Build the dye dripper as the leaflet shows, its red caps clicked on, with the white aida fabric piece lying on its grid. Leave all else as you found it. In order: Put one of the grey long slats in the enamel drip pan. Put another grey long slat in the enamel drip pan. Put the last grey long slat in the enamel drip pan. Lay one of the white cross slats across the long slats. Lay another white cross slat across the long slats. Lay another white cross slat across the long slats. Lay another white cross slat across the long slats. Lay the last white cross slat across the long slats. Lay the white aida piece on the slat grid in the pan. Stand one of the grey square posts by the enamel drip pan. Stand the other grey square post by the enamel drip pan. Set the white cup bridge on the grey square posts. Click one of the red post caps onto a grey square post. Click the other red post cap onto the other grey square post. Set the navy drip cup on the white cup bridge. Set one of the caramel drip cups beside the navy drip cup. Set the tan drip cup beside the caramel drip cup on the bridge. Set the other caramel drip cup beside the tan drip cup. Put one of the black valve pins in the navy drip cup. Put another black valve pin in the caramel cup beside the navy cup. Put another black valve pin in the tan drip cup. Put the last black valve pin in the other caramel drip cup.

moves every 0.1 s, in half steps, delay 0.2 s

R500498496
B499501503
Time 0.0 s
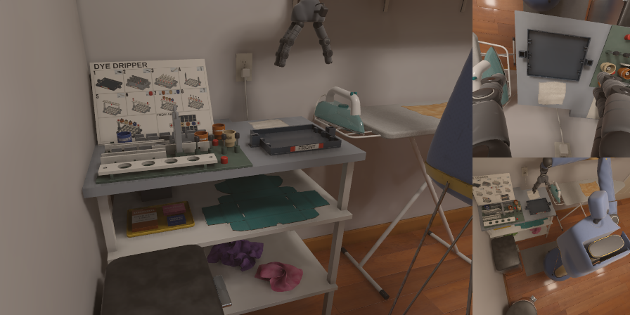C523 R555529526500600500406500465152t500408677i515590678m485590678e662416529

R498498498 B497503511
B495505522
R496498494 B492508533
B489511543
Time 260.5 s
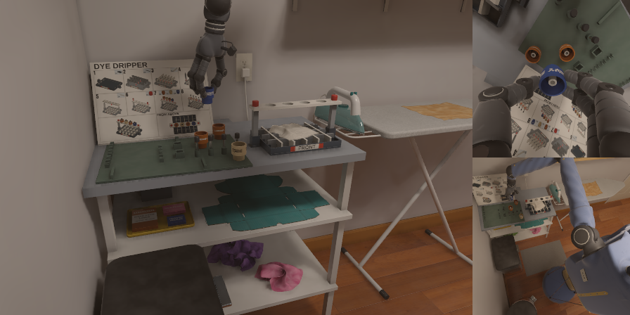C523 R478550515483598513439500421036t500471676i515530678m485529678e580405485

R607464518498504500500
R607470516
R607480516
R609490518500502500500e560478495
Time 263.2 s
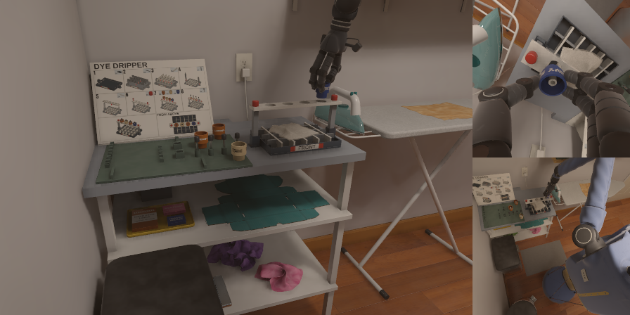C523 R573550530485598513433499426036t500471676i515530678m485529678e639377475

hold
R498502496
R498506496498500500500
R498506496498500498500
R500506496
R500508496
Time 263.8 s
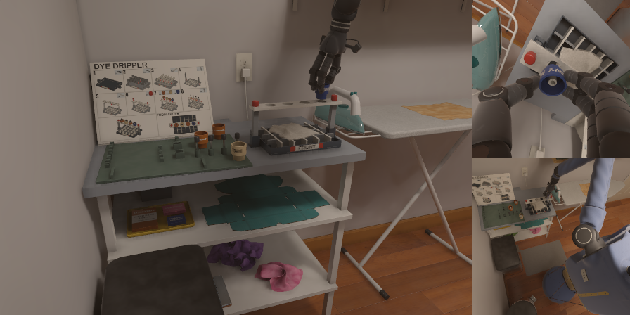C523 R573551530485598512433499426036t500471676i515530678m485529678e639378476

R500508498
R500506498
R500506498
R500508496
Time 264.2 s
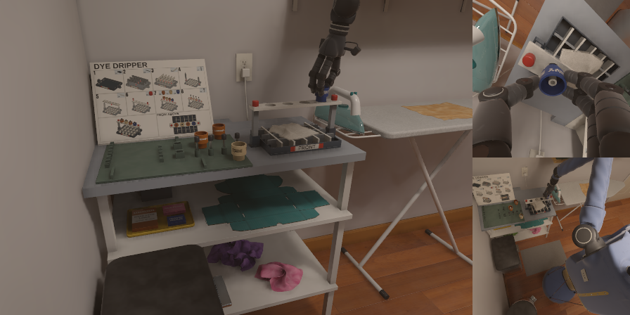C523 R573554530486598512433499426036t500471676i515530678m485529678e638380477

R498508496
R498506496
R500506496
R500508498
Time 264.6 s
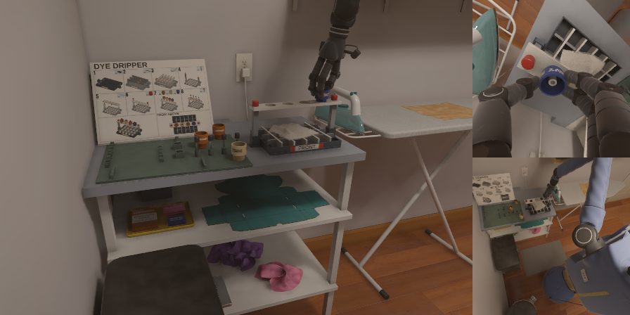C523 R573556530486598512433499426036t500471676i515530678m485529678e637381477

R500506498
hold
hold
R498496496
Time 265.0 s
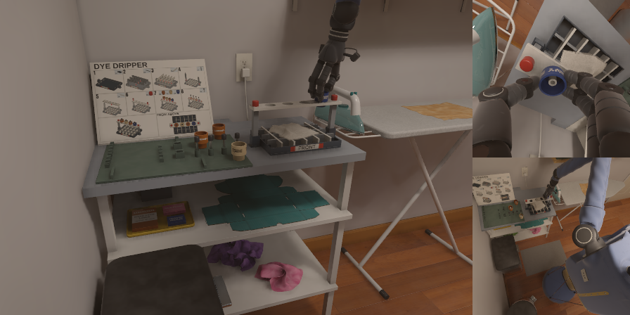C523 R573558530486598512433499426036t500471676i515530678m485529678e637383478

hold
Rt500507498i500494499m500495499
Rt500501500i500499500m500499500
Rt500499500i500501500m500501500
Rt500498500i500502500m500502500
Rt500497500i500504500m500504500
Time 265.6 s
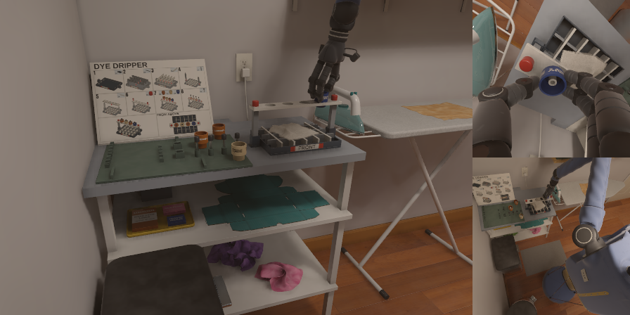C523 R573558530486598512433499426038t500470677i515531678m485529678e636383478

Rt500493500i500506500m500506500
hold
Ri500502500
hold
Rm500501500
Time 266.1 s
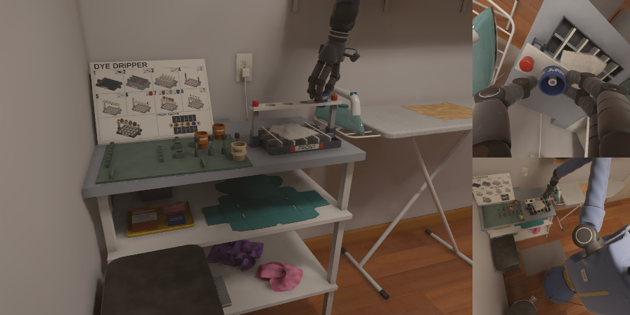C523 R573558530486598512433499426050t500463677i515537678m485535678e636383478

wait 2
R500490496
R500472496
R494454496e504486494
R475440491498502500500
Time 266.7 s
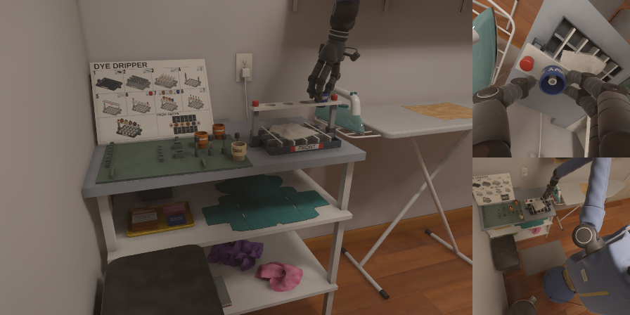C523 R573557530486598512433499426052t500462677i515537678m485537678e637382478

R453442487498506498500
R423460478496508498500
R400480472496510498500
R392494472496512496500
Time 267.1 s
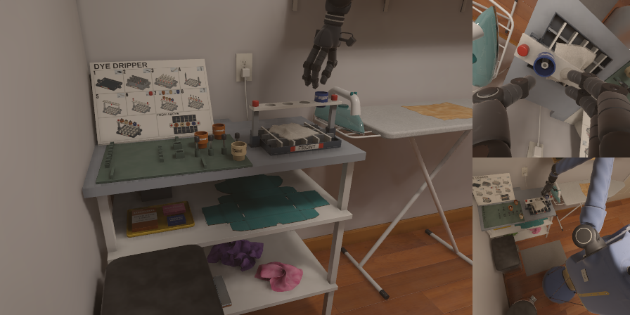C523 R566546529486598511431499428052t500462677i515537678m485537678e637376475

R392504472496512496500
R394506472496510496500e427546526
R396504470496510498500e427548524
R396504470496512498500e421546521
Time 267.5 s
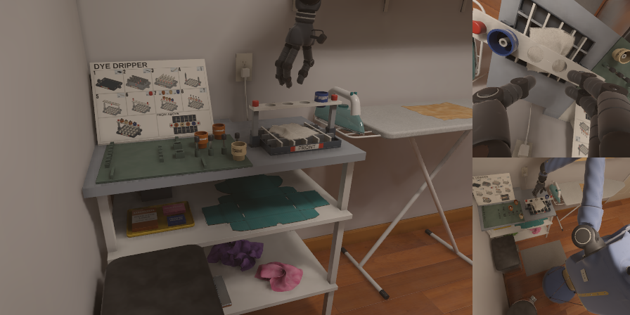C523 R543545523490599509425498434052t500462677i515537678m485537678e624379479

R396506470496512496500e415550519
R396508470496510496500
R396508472498510496500
R396512474498512498500
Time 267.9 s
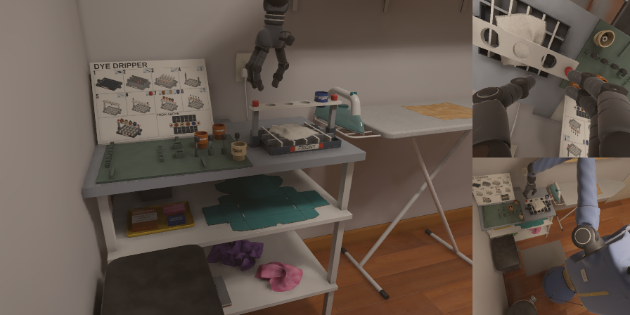C523 R521547517492600506420497441052t500462677i515537678m485537678e609387483

R400524474498510498500
R410542475498510496500
R416556475498510496500
R421564477498508498500
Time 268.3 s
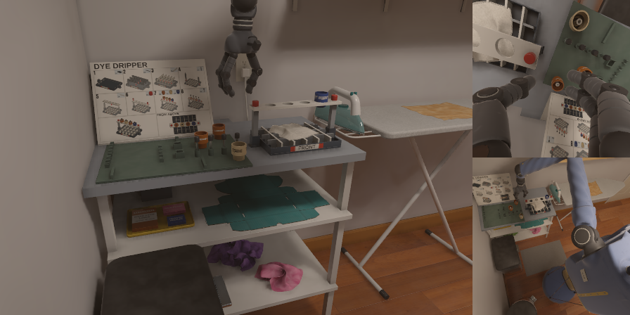C523 R498552512495600504415498447052t500462677i515537678m485537678e592398485

R425566478498508498500
R429566480500508500500
R439560481500506500500
R451550485500504500500
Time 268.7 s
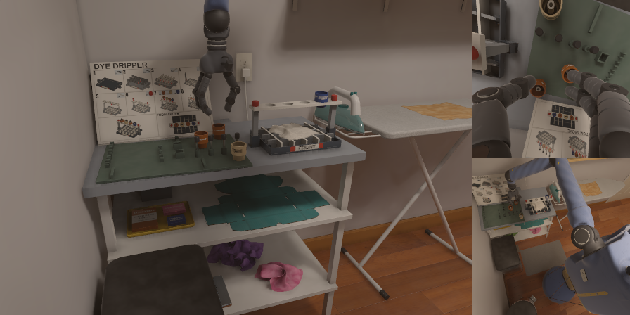C523 R481567507498600501411499453052t500462677i515537678m485537678e573414484

R463540488500504500500
R478528493
R490518495502502500500
hold
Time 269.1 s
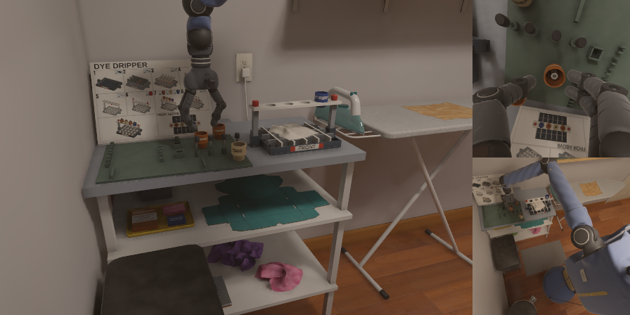C523 R470578505499600500410499457052t500462677i515537678m485537678e561426482

R502498498
hold
hold
hold
hold
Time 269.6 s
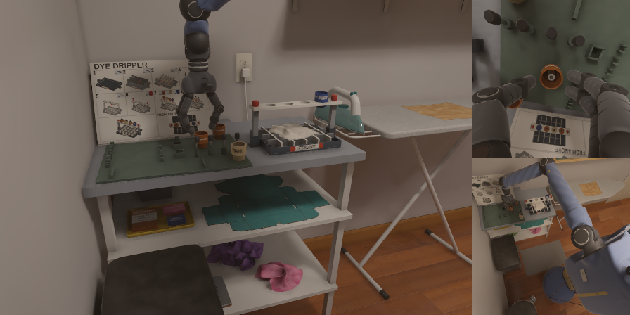C523 R469580504499600501410500457052t500462677i515537678m485537678e559429481

R506496500
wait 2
R504504500
R504514500
R504524500
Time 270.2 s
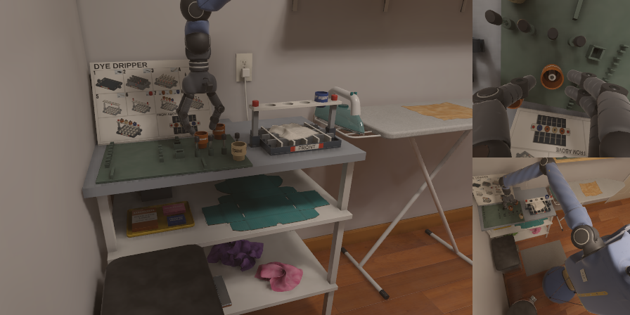C523 R470580505499600501410500457052t500462677i515537678m485537678e559429481

R504528500498500502500
R504520500
R504508500
hold
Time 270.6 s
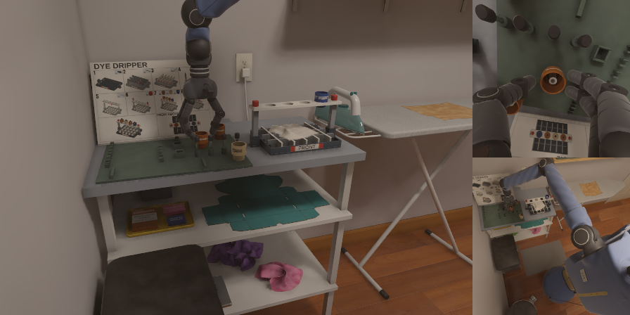C523 R470585505499600500410499457052t500462677i515537678m485537678e557431480

hold
hold
hold
Rt500505500i500495500m500496500
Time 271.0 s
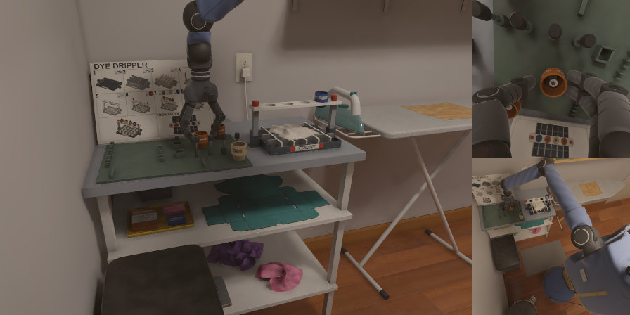C523 R470587505499600500410499457052t500462677i515537678m485537678e557432480

Rt500506500i500494500m500495500
Ri500494500m500495500
Rt500506500i500494500m500495500
Rt500506500i500494500m500495500
Rt500502500i500494500m500495500
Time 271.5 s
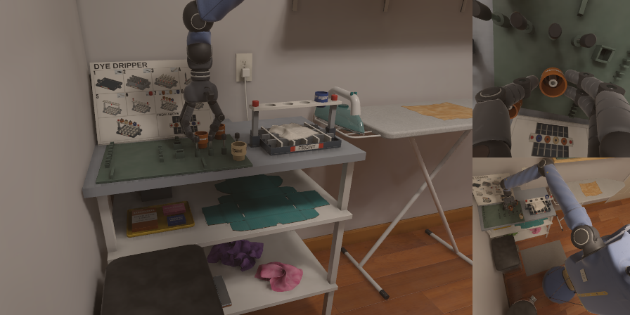C523 R470587505499600500410499457043t500467677i515532678m485533678e557432480

Rt500503499i500497499m500498499
Rt500508498i500494498m500495499
Rt500513496i500492497m500493498
Rt500514496i500491497m500492498
Ri500489497m500490498
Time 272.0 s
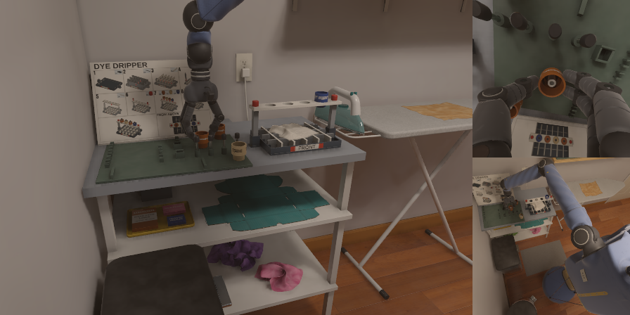C523 R470587505498600500410499457038t500469677i515529679m485530678e557432480

hold
R502494500
R502486498
R504474498
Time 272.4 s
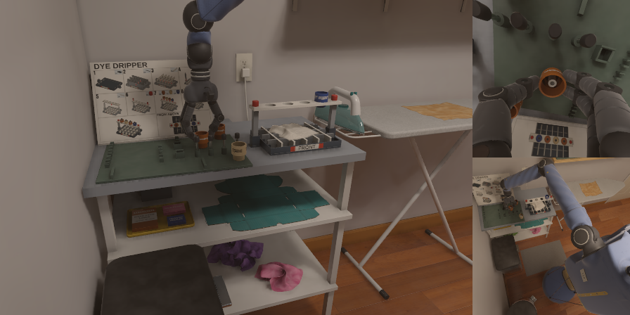C523 R470587505498600500410499457036t500470677i515529678m485530678e557432480

R508458500500502500500
R514444501500506500500
R530432504500512500500e531474510
R547424509500516500500e545464513
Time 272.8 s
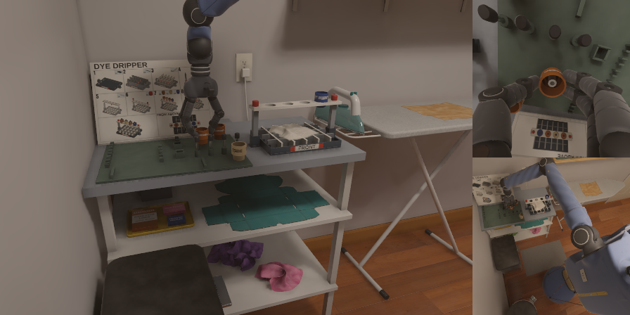C523 R470582505498600500409499458036t500470677i515529678m485529678e559429481

R561422513500522500500
R567422514500526500500
R571424514498526498500
R571428514498526498500
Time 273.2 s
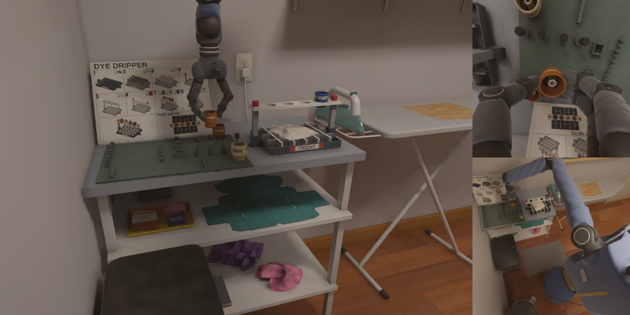C523 R479567507498600501405499469036t500470677i515529678m485529678e571418484

R571428514498528500500
R573430516498528500500
R579438517498530498500e564470502
R587450517498532498500
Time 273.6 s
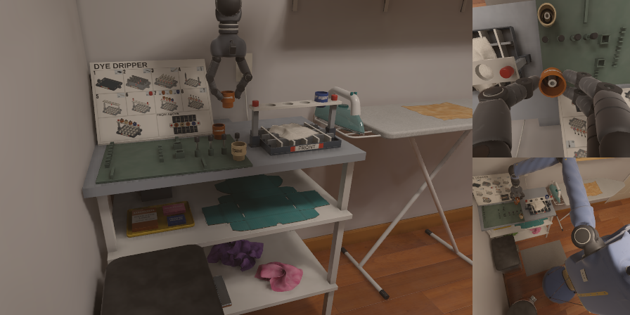C523 R494551510498600501401498489036t500470677i515529678m485529678e587405486

R593470519498534500500
R597490520500536498500
R597502520500538498500
R597506522500538500500
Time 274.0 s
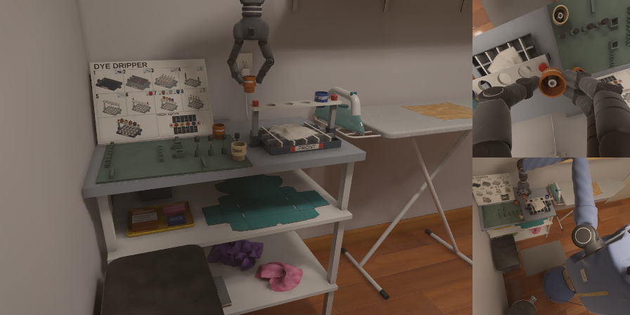C523 R512541514498600501401498513036t500470677i515529678m485529678e604396485

R597508520498538500500
R597512520498536498500e558508499
R593514519500534500500
R587516517500534500500
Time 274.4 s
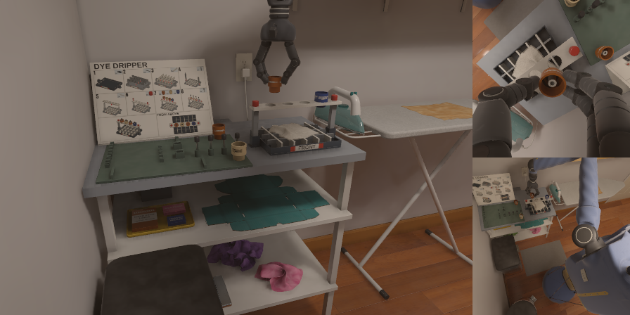C523 R533543519499600501409499540036t500470677i515529678m485529678e619393484

R575516514500528498500
R557516509500522498500
R536514506502516498500
R520512503502510500500
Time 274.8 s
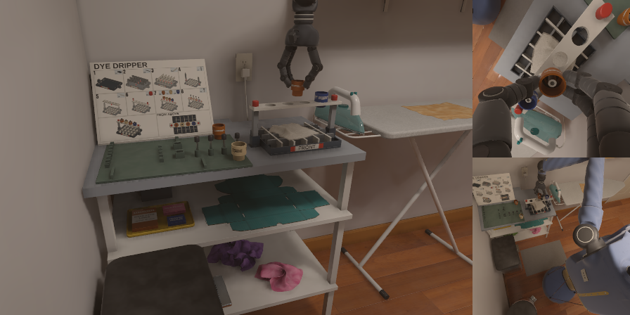C523 R552547523500600501421499561036t500470677i515529678m485529678e632394483

R510506499
hold
hold
hold
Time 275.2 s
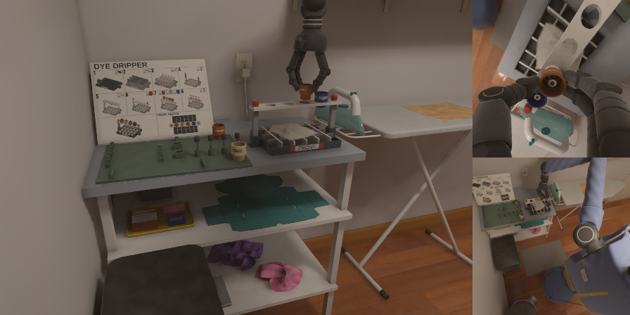C523 R558550525500600501426499568036t500470677i515529678m485529678e636395483

hold
hold
R496496496
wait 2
R498498496
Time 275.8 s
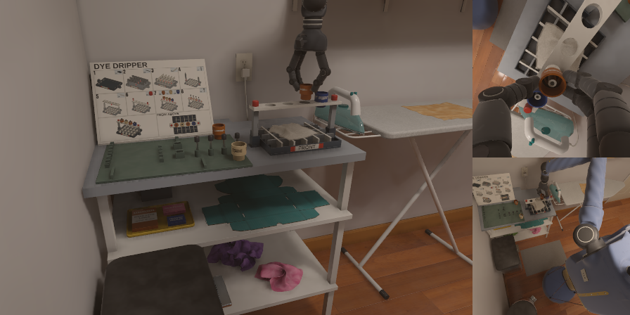C523 R558550525500600501426499568036t500470677i515529678m485529678e636395483

hold
hold
R500500496
R498504496502500500500
